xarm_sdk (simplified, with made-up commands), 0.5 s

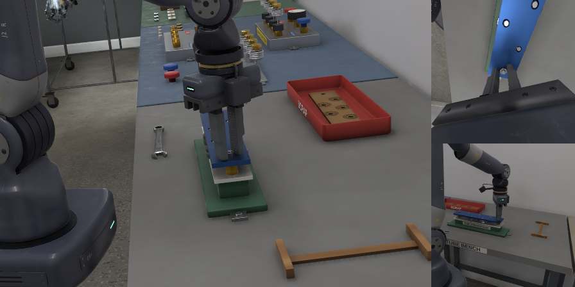R 433 -47 87, 1 0 -100, 68 73 1, 19. Base. Camera 620 -1034 454, -19 92 -34, 98 17 -9
arm.set_servo_cartesian([432.7, -46.6, 86.7, 179.7, 0.4, 136.9])
arm.set_gripper_position(148)
base.move(0.0, 0.0, 0.0)

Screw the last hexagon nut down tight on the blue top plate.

arm.set_servo_cartesian([432.7, -46.1, 86.4, 180.3, 0.5, 198.1])
